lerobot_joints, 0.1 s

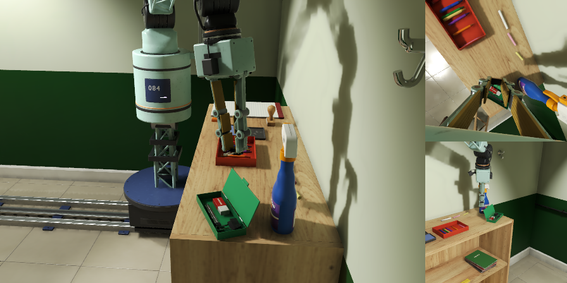R joints -19 61 57 7 53 54, 1045 378 142, 13 14 -98, 62 76 19, 31. Torso joints 164. Camera 1898 377 488, -92 -6 -38, -6 100 1
{"j1.pos": -18.8, "j2.pos": 60.6, "j3.pos": 57.2, "j4.pos": 6.7, "j5.pos": 52.6, "j6.pos": 54.1, "grip.pos": 18, "t1.pos": 164.4}

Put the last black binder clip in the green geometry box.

{"j1.pos": -18.2, "j2.pos": 62.2, "j3.pos": 53.6, "j4.pos": 6.2, "j5.pos": 51.7, "j6.pos": 62.9, "grip.pos": 0, "t1.pos": 164.4}
